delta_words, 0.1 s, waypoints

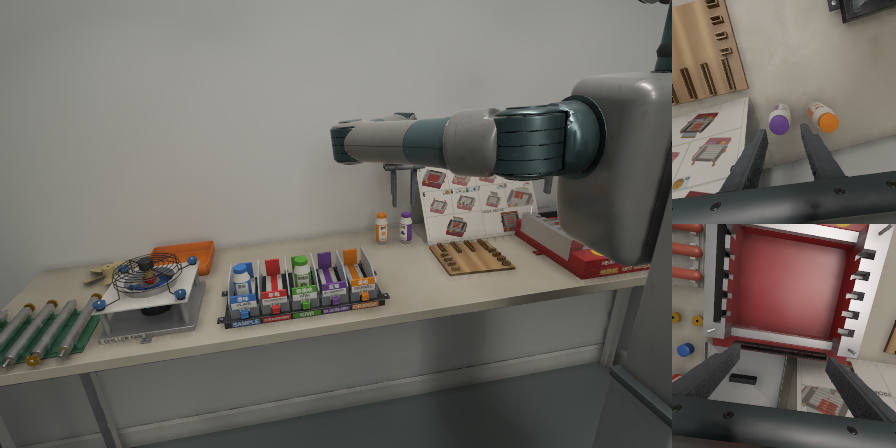R 739 432 1274, 0 100 0, -98 0 -18, 128. L 201 457 1278, 0 100 0, -100 0 -4, 49. Base. Camera 601, -2 38 93, 100 6 0

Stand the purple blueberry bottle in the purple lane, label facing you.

R right 0 L right 3 down 2 near 2 tipaway 0 B500499500
